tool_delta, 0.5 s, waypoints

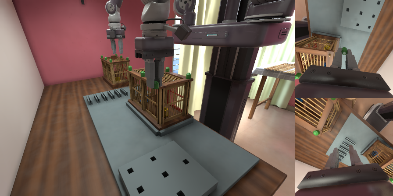R -184 91 870, 0 100 -1, 97 0 -25, 34. L 17 129 380, -1 100 -1, -86 -1 -51, 17. Base. Camera 1137, -1 43 90, 100 3 0

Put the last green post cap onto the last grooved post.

R500500500500501501500 L468458489501499499484 B500499500
